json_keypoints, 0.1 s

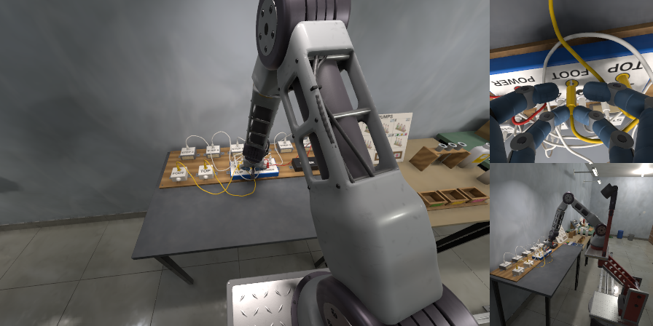R 807 84 94, 50 -6 -87, 14 99 1, 22, tips 18 -19 131, 18 19 130, -18 9 145, -18 -9 146. Base. Head -6 45. Camera 231 182 692, 71 -7 -70, -10 -100 0
{"arm": {"points": [747.3, 91.3, 198.2, 803.8, 63.1, 94.0, 809.6, 105.0, 94.4], "thumb": [18.4, -19.2, 130.7], "index": [18.4, 19.2, 130.4], "middle": [-18.4, 8.5, 145.3], "ring": [-18.4, -9.2, 145.8]}, "base": [0.0, 0.0, 0.000], "head": [-0.100, 0.780]}

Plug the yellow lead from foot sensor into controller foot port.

{"arm": {"points": [751.9, 92.5, 198.2, 808.2, 63.5, 94.1, 814.2, 105.5, 94.3], "thumb": [18.4, -19.3, 130.8], "index": [18.4, 19.6, 130.5], "middle": [-18.4, -5.5, 138.7], "ring": [-18.4, 4.5, 138.7]}, "head": [-0.101, 0.780]}
